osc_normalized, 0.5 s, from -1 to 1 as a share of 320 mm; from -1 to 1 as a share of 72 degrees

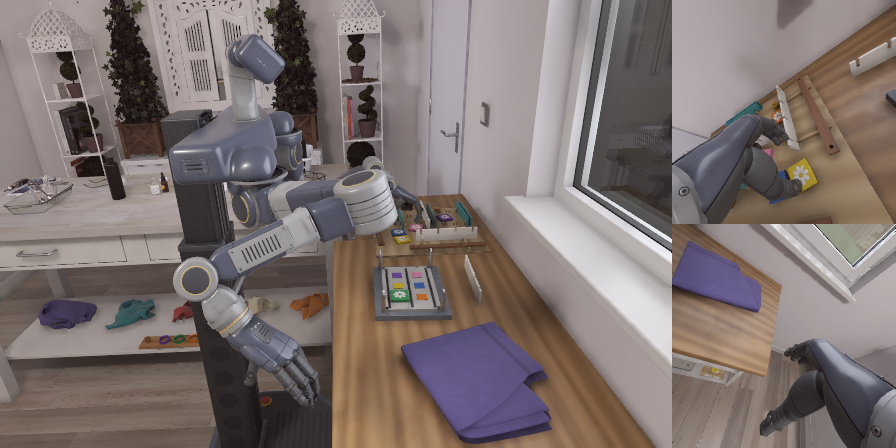R 140 -526 200, 0 0 -100, 96 -27 0, 96, tips 15 -12 123, 21 106 124, 4 106 125, -13 107 122, -28 104 102. L 481 386 101, 0 0 -100, -99 -16 0, 62, tips 15 -8 125, 24 -85 126, 6 -85 125, -10 -40 66, -21 -39 59. Base. Camera 266 -1129 755, -2 92 -40, 100 0 -5

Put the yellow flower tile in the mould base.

[0.000, 0.001, 0.001, 0.000, 0.000, 0.000, -1.00, 0.000, 0.000, 0.000, 0.000, 0.000, 0.000, 0.000, 0.000, 0.000, 0.000, 0.000, 0.000, 0.000, 0.000, 0.000, -0.044, 0.080, -0.115, -0.002, 0.005, 0.013, -0.29, 0.000, 0.000, 0.000, 0.000, 0.000, 0.000, 0.000, 0.000, 0.000, 0.000, 0.000, 0.000, 0.000, 0.000, 0.000, 0.000, 0.000, 0.000]
